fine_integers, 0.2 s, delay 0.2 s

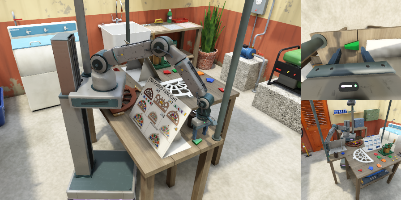R 617 -273 52, 0 0 -100, -86 -51 0, 62. Base. Camera 315 -1229 870, 2 85 -53, 100 -1 3
61666,-27347,5155,-27244,15586,11,6225,0,0,0

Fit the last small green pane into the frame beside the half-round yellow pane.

61534,-27365,3712,-27181,15701,-13,6225,3,0,2
